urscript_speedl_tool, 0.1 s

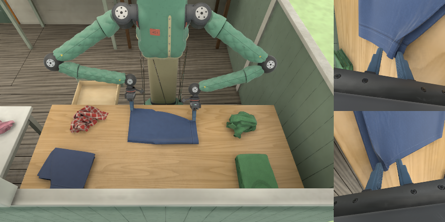R -249 1257 909, 0 84 -54, 1 -54 -84, 30. L 198 1253 815, 0 71 -71, -1 71 71, 30. Base. Camera 2116, 0 82 57, 100 -1 0

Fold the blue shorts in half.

speedl(in_tool([-0.001, -0.014, -0.042, 0.16, 0.00, 0.00]), a=5) # right
rq_move(186) # right
speedl(in_tool([0.002, 0.003, -0.044, 0.00, 0.00, 0.00]), a=5) # left
rq_move(186) # left
set_base([0.000, 0.000, 0.00])
